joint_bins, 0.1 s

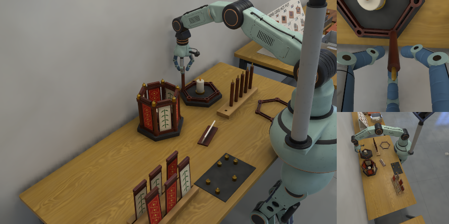R joints 5 62 52 1 62 -68, 673 -63 159, 0 0 -100, 46 89 0, 30, tips 0 -23 146, 20 11 146, -20 11 146. Torso joints 321. Base. Camera -370 1179 1069, 55 -59 -59, -75 -66 -4

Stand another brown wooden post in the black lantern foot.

128 127 128 128 129 128 54 128 128 128 128 128 128 128 128 128 128 128 128 128
